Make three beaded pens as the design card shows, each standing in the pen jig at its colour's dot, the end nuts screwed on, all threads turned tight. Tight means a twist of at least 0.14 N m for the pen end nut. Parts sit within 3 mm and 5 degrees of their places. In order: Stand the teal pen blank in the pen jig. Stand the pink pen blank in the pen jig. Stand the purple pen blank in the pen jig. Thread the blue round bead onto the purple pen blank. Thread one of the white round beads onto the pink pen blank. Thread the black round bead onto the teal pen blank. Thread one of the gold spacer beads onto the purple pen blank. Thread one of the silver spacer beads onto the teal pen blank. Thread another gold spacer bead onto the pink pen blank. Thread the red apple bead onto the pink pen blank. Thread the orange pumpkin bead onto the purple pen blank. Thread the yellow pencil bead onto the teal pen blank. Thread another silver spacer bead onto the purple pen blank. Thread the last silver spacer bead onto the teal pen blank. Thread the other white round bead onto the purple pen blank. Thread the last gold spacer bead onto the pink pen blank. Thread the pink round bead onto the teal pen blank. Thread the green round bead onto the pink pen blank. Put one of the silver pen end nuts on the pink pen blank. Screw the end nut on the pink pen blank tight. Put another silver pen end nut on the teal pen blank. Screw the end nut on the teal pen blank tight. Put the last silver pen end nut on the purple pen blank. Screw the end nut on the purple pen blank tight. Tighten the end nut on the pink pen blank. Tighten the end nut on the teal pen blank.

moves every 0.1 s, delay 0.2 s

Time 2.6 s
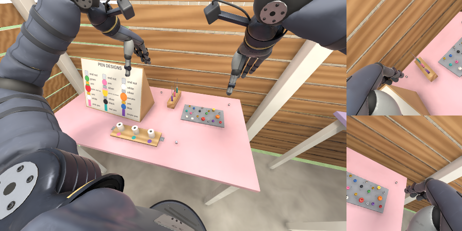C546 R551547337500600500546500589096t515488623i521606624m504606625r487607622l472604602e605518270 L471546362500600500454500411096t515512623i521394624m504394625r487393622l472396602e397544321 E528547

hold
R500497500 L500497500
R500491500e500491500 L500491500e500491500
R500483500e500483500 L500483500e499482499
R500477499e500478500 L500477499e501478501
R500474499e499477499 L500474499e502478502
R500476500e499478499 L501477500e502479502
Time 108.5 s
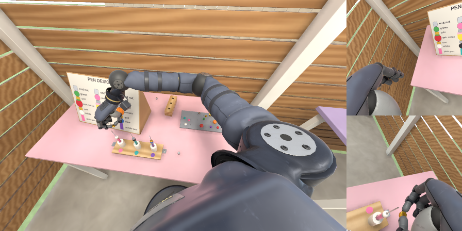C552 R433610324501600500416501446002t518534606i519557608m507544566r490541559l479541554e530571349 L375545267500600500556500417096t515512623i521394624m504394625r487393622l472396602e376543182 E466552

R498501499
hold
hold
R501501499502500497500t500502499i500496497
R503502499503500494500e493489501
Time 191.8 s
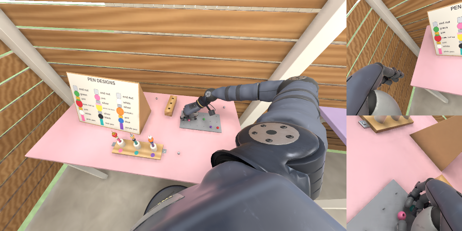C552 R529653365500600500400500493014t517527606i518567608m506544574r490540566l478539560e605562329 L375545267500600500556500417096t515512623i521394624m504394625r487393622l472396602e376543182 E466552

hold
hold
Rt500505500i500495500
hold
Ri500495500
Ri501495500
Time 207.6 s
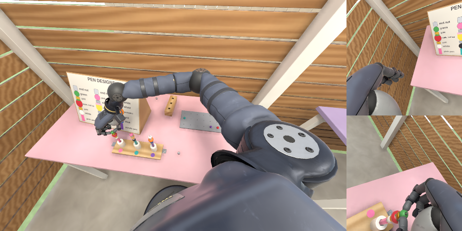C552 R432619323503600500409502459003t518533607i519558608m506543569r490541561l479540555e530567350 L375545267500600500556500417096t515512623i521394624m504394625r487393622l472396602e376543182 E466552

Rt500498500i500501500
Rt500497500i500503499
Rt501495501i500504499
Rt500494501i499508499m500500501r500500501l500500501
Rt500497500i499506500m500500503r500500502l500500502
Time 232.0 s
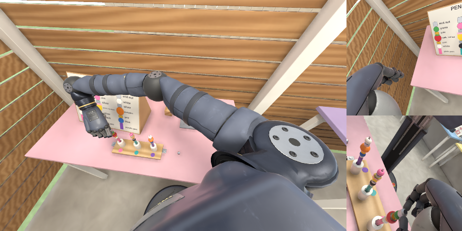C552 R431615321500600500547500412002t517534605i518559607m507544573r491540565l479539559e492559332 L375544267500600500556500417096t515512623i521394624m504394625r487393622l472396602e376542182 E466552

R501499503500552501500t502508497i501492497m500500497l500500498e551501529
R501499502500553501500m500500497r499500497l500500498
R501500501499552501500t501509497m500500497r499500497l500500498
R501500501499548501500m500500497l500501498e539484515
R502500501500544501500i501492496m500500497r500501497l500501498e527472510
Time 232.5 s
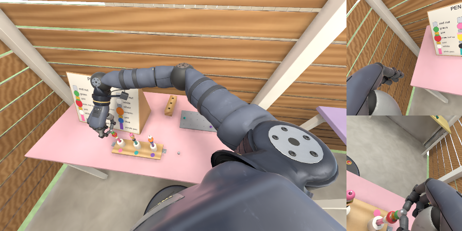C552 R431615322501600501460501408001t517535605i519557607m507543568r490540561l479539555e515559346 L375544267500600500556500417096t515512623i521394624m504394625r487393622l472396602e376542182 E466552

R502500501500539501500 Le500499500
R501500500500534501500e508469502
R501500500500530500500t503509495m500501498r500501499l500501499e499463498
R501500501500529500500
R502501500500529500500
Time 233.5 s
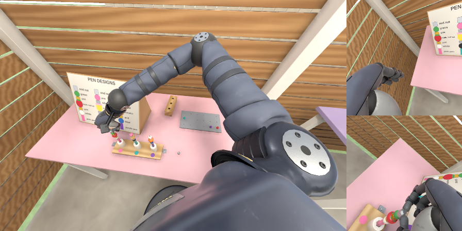C552 R433615323500600500402500522001t517535606i518558608m507545563r490542556l478542551e525540350 L375545267500600500556500417096t515512623i521394624m504394625r487393622l472396602e376542182 E466552

R501500499501552500500
R501500499501552500500e458507482
R501500499500552499500
R501500498500546499500
R501500497500536498500
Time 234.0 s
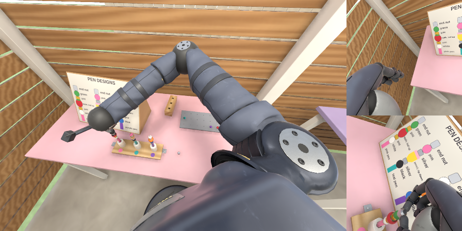C552 R433615323499600500458500591001t517535606i518558608m507545563r490542556l478542551e507544343 L375544267500600500556500417096t515512623i521394624m504394625r487393622l472396602e376542182 E466552

R501500499500524498500e480505487
R501500499500511499500
hold
hold
R500500500
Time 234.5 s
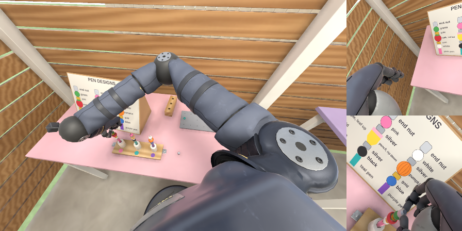C552 R434616323499600500503500600001t517535606i518558608m507545563r490542556l478542551e500548338 L375545267500600500556500417096t515512623i521394624m504394625r487393622l472396602e376543182 E466552

hold
Rt501504498i501495498
Rt501500500i500499500
R500500500500494500500t500498500i500501500
R500500500500483500500t500497501i500503500
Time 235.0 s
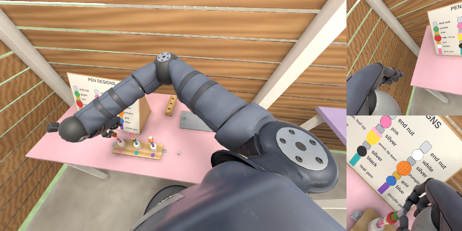C552 R434616322500600500503500600002t517535606i518558608m507545563r490542556l478542551e499547338 L375545267500600500556500417096t515512623i521394624m504394625r487393622l472396602e376543182 E466552

R500500501500471500500t500496500i500504500
R500500501500459500500e528489516
R500500501500452500500i499503500m500499502r500499501l500499501
R500500501499449500500m500499505r500497503l501498504
R500500501499447500500m500498507r500499506l500499503e539493515
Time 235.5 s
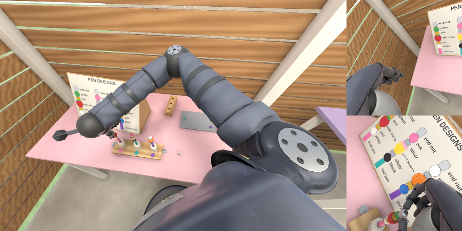C552 R433616323500600500447500585008t517530606i518562608m507545563r490542556l478542551e511543345 L375545267500600500556500417096t515512623i521394624m504394625r487393622l472396602e376543182 E466552

R499500501500447500500m500499507r500499505l501498505
R499499500500452500500m499500506l500500503e525484506
R499499501499462501500r500500502l500500503
R498499501499469501500r500500502l500500502
R498500500499471500500m500500501r500500502
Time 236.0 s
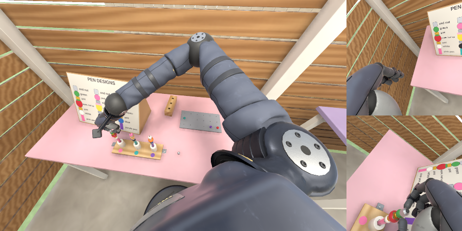C552 R433615323501600501401501513008t517530606i518564608m506543573r490540562l478540557e526537349 L375545267500600500556500417096t515512623i521394624m504394625r487393622l472396602e376542182 E466552

R499499501500472500500m500500501r500500502
R498499501500472501500r500500502l500500501
R498500500500472501500e506539506
R499500499500470500500e503550504
R500500500500465500500l501499501e493554498
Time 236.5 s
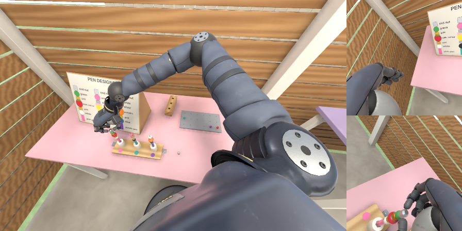C552 R432615323500600501406500467008t517530606i518564608m506543574r490540565l478540558e527539350 L375545267500600500556500417096t515512623i521394624m504394625r487393622l472396602e376542182 E466552

R499500499500459500500
R499501498500454500500
R499501497500450500500
R499500498500447499500
R499500498501447499500e448495474
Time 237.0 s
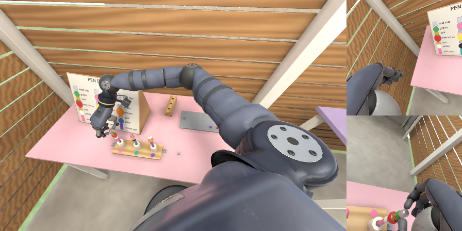C552 R432616322500600500460500408008t517530606i518564608m506543574r490540566l479539560e516562346 L375545267500600500556500417096t515512623i521394624m504394625r487393622l472396602e376543182 E466552

R499500498501448500500
R500499499501449500500e452490468
R500499499501456499500
R500499499502466499500
R501500500502479500500
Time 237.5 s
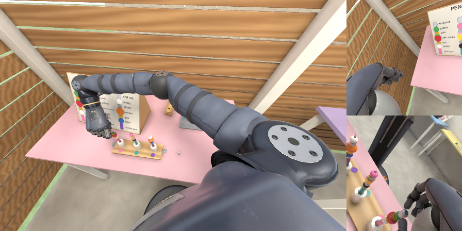C552 R431616321500600498548499412008t517530606i518564608m506543574r490540566l479539560e492560332 L375545267500600500556500417096t515512623i521394624m504394625r487393622l472396602e376543182 E466552

R501500501501491500500
hold
hold
R500500501t500501500i500498499
R500499501501501500500t500505500i501494499
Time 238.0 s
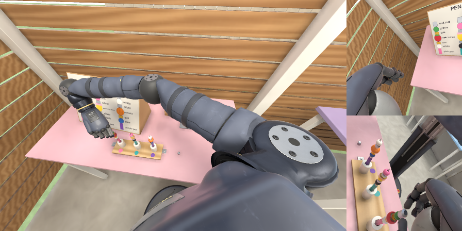C552 R432616321500600499564499423008t517530606i518564608m506543574r490540566l479539560e489559328 L375545267500600500556500417096t515512623i521394624m504394625r487393622l472396602e376543182 E466552

R500499501501503500500i501495500
R500500501500506500500i501495500
R500500501500514500500t500499500i500499500e507499508
R500500501500523500500t500501499i500497498l500500499
R501501502500535500500t501505497i501494496m500500497r500500497l500500497
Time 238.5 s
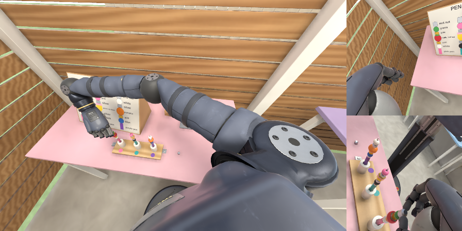C552 R431616321500600500555500417003t517534606i519559608m506543574r490540566l479539560e490559330 L375545267500600500556500417096t515512623i521394624m504394625r487393622l472396602e376543182 E466552

R501501502500545501500t501508495i501492495e539506531
R501500503500550501500t501507496m500500497r500500497l501500497
R502499502500552501500t501508497i501492497m500500497r500500497l501501497e551500530
R502499502499553501500t502508497m500500497r500500497
R501499502499552501500m500500497r500500497l500500498e545492520
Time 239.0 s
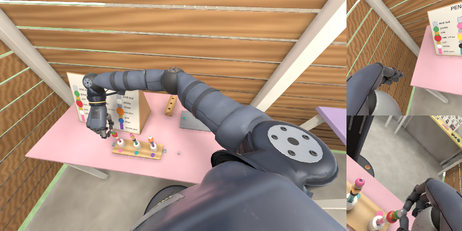C552 R431616322501600501479501402001t517535605i519557606m506543570r490540562l479539556e510560344 L375545267500600500556500417096t515512623i521394624m504394625r487393622l472396602e376542182 E466552

R501500501499548501500t502509496i501492496m500500497r500500497l500500498
R502500501500544501500e529474511
R502500500500539501500i502491496m500500497r499501498l500501498 Le500500501
R501500500500534500500
R501500500500530500500e502468499
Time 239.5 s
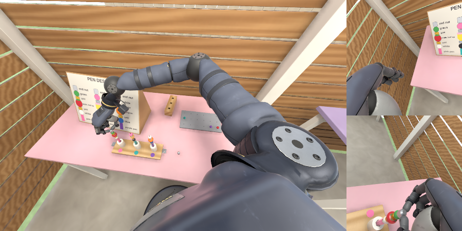C552 R432614323500600500416501446001t517535606i519557607m506543566r491540558l479540553e526553351 L375544267500600500556500417096t515512623i521394624m504394625r487393622l472396602e376542182 E466552

R502501500500529500500t503510495m500501498r500501499l500501499
R502501500500529500500
R501501500500530500500
R501501500500531500500m500501499r500501499e493499498
R501501500500536500500
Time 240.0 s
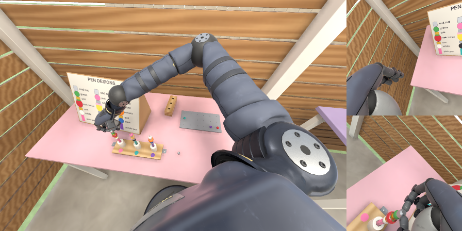C552 R433615323501600500400501504001t517534606i520557608m506544563r490541557l478541551e527539350 L375545267500600500556500417096t515512623i521394624m504394625r487393622l472396602e376542182 E466552

R501501500500545500500
R501501499501551500500e469510491
R501500499501552500500
R501500499501552500500e458508482
R501500498500552499500
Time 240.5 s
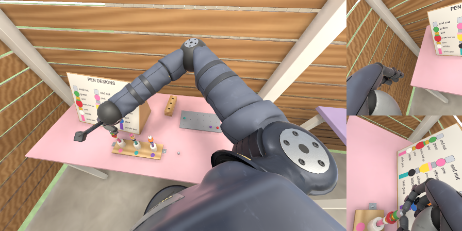C552 R433616323499600500434500575002t517534606i520557608m506545562r490542556l478541551e515543347 L375545267500600500556500417096t515512623i521394624m504394625r487393622l472396602e376542182 E466552

R501500498500546499500e464509480
R500500498500536499500
R500500499500524499500
R501500499500511499500
hold
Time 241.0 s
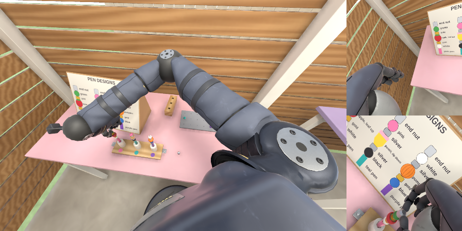C552 R434615323499600500500500600002t517534606i520557608m506545562r490542556l478541551e500547339 L375544267500600500556500417096t515512623i521394624m504394625r487393622l472396602e376542183 E466552

R500500500500501499500
hold
hold
hold
Rt502505498i500496498
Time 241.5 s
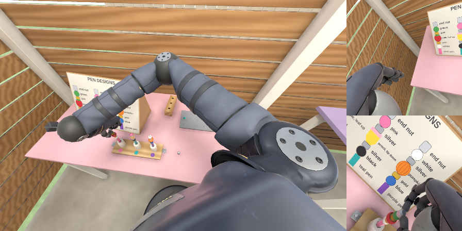C552 R434615323500600500503500600002t517534606i520557608m506545562r490542556l478541551e499547338 L375544267500600500556500417096t515512623i521394624m504394625r487393622l472396602e376542182 E466552

R500500500500497500500t499500500i500499500
R500500500500488500500t500498500i500501500
R500500500500478500500t500497500i500503500
R500501501499465500500t500495501i500504500e525488515
R500501501499454500500t500496500i500504500
R500500501500449500500i500504500m500499502r500500501l500499501
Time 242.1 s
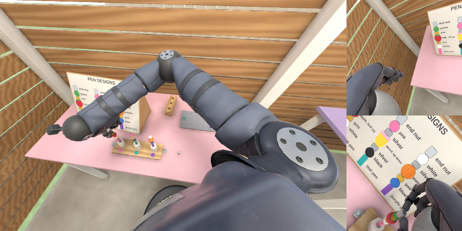C552 R434615323500600501487499599004t517533606i519558608m506545562r490542556l478541551e503546340 L375544267500600500556500417096t515512623i521394624m504394625r487393622l472396602e376542182 E466552

R500500501500448500500t501501499i499503499m500499506r500499502l501498503e540492517
R499500501500447500500r500499506l500498505
R498499500499449500500t501501500m500500506r500499505l500499503e530490509
R499500500499457500500i499500500m500500506l500500502e519485504
R499499501499465501500r500500502l501500502
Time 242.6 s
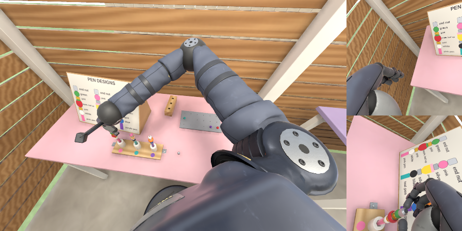C552 R433616323501600501409501542009t517530606i518564607m506544568r490541560l478539555e524540349 L375545267500600500556500417096t515512623i521394624m504394625r487393622l472396602e376542182 E466552

R499499501499470501500m500500504r500500502
R498499501499472501500r500500502l500500502
R498499501500472501500m500500501r500500502l500500502
R498500500500472500500r500500502e505530505
R499500500500472500500l500500502e505544505
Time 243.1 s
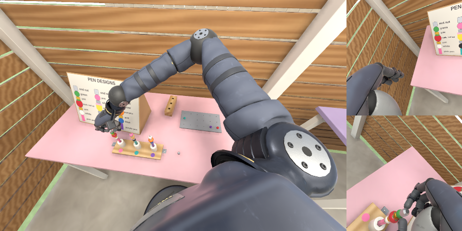C552 R433616323501600500401501487009t517530606i518564608m506544574r490541564l479539557e527537350 L375545267500600500556500417096t515512623i521394624m504394625r487393622l472396602e376542182 E466552

R500500500500468500500e500551501
R499500499500461500500e488547495
R499501498500456500500
R498500498500452500500
R498500498500449500500
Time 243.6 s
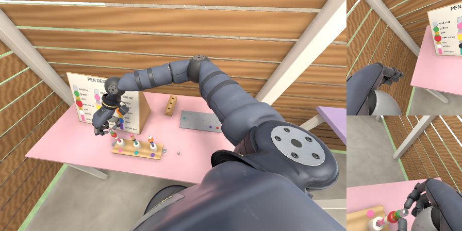C552 R432615323500600500425500434009t518530606i518564608m506544574r490541566l478539560e525557350 L375545267500600500556500417096t515512623i521394624m504394625r487393622l472396602e376542182 E466552

R499500498500447500500e450500476
R500500498501447500500e449490473
R500499498501448500500
R500500498501452499500
R500500499502461499500e465493472
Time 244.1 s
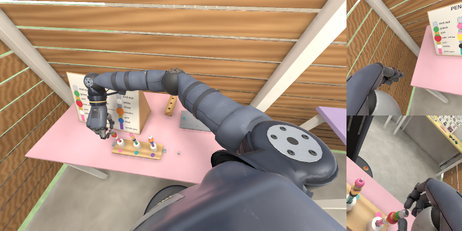C552 R432615321499600499517499401009t518530606i518564608m506544574r490541566l478539560e498560336 L375545267500600500556500417096t515512623i521394624m504394625r487393622l472396602e376542182 E466552

R500500500502472499500
R501499501502485500500
R501500501
hold
hold
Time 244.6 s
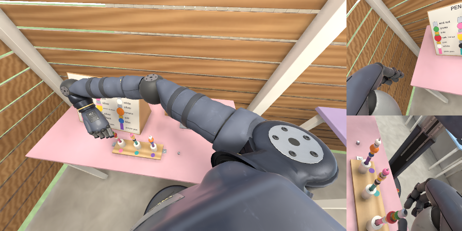C552 R432616321500600500564500423009t518530606i518564608m506544574r490541566l478539560e489559328 L375545267500600500556500417096t515512623i521394624m504394625r487393622l472396602e376543182 E466552

Rt500505500i501495500
R500500500500501500500
R500500500500503500500
R500500500500506500500i500495500
R500500501500514500500t500500499i500497499l501500499
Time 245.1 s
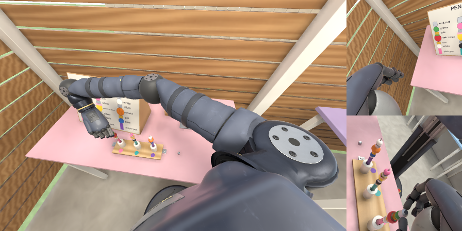C552 R432616321500600500564500423003t518534606i518560608m506544574r490541566l478539560e489559328 L375545267500600500556500417096t515512623i521394624m504394625r487393622l472396602e376543182 E466552

R500500501500523500500t501503497i501494497m500500497r500500497l501500497e515501515
R501501502500535500500t501507495i501493495
R501500502500545500500m500500497
R501500503499551501500t501509497i501492497m500500497r500500497l501500498e546504532
R501500502500552501500m500500497l501500498
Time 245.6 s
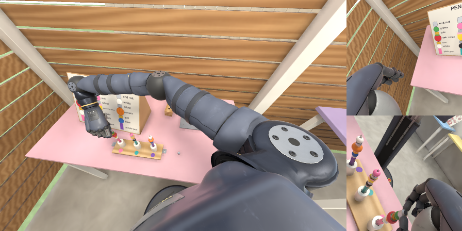C552 R432616322501600501526501403002t517534605i518558607m506544571r490540563l479539557e500561338 L375545267500600500556500417096t515512623i521394624m504394625r487393622l472396602e376542182 E466552

R502499502500552501500m500500497r500500497l500500498e550495526
R501500502500552501500i502492496m500500497r500500497l500500498
R501500502499548501500
R501500501499544501500m500500497r500501497l500501498e528476510
R502500501500540501500
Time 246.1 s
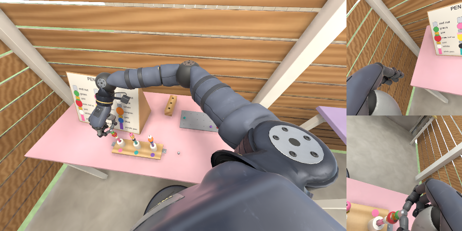C552 R432615323501600501437501423001t517535606i519558608m506544567r491540559l479539554e524557350 L375544267500600500556500417096t515512623i521394624m504394625r487393622l472396602e376542183 E466552

R502500500500535501500t502508496m500500497l500501498
R501500499500531500500e502467499
R501501500500530500500m500501498r499501499l500501499
R501501500500530500500
R502501500500531500500e495494498
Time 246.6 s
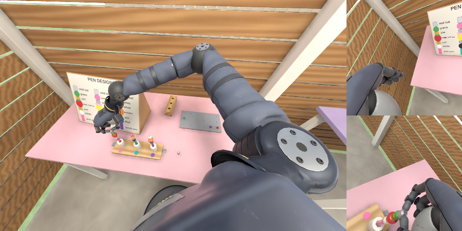C552 R432615323500600500402500478001t517535606i520558608m506544563r491541557l479541552e528541351 L375545267500600500556500417096t515512623i521394624m504394625r487393622l472396602e376542182 E466552

R502500500500532500500
R501500500500538500500e486507497
R501500500500547500500
R501500499500552500500e466507489
R501500499500553499500
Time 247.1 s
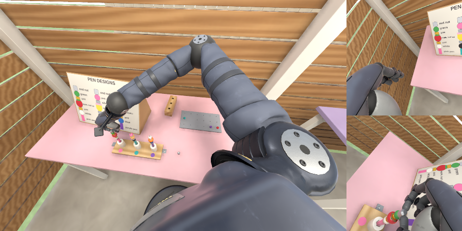C552 R433616323500600500405500532002t517535606i520558608m506545562r490542556l478541551e525541350 L375545267500600500556500417096t515512623i521394624m504394625r487393622l472396602e376542182 E466552

R500500499500552499500e457508481
R500500498500551499500
R501500498501544499500
R502500498501535499500e473508483
R501500499500521499500
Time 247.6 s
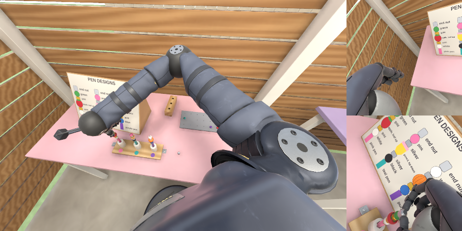C552 R433616323499600499470500595002t517535606i520558608m506545562r490542556l478541551e507546343 L375545267500600500556500417096t515512623i521394624m504394625r487393622l472396602e376542182 E466552

R501500499500509499500
R501500500
R501500500499500499500
R500500500
hold
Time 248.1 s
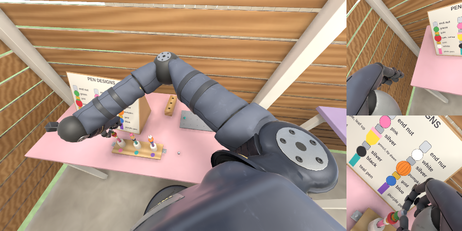C552 R434615322500600501503499600002t517535606i520558608m506545562r490542556l478541551e499547338 L375544267500600500556500417096t515512623i521394624m504394625r487393622l472396602e376542182 E466552

hold
Rt503507497r500501499
R500500499500498500500t501503499i500496498r500501500
R500500500500489500500t500499500i500501500r500499500
R500500501500477500500t499498500i500502500r500499500
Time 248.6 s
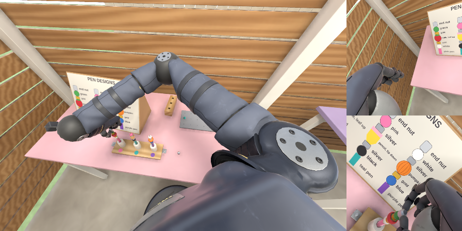C552 R434615323500600500503500600002t517535606i520558608m506545562r490542556l478541551e499547338 L375544267500600500556500417096t515512623i521394624m504394625r487393622l472396602e376542183 E466552

R500500502500464500500t499497501i500503500
R500500501500455500500t500496500i500503500e534489519
R500500501500450500500
R500500501499448500500t500499500i499503500m500499504r500499502l500499501e542490518
R499500500499447500500m500499506r500499506l501498505
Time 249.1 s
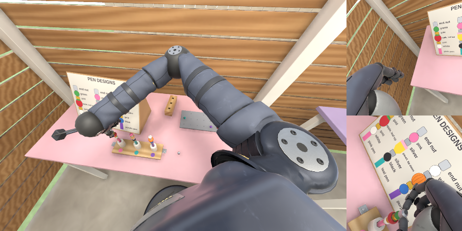C552 R433615323501600500455500589007t517531606i519561608m506545562r490541556l478541551e509544344 L375544267500600500556500417096t515512623i521394624m504394625r487393622l472396602e376542182 E466552

R499499500499448501500m500500507r500500505e531489509
R499500501499457501500m500500506r500500504l500499503e520483504
R499499501499466501500m500500506r500500502l500500502
R498499500499470500500r500500502l500500502
R498499500500471500500i499500500r500500502
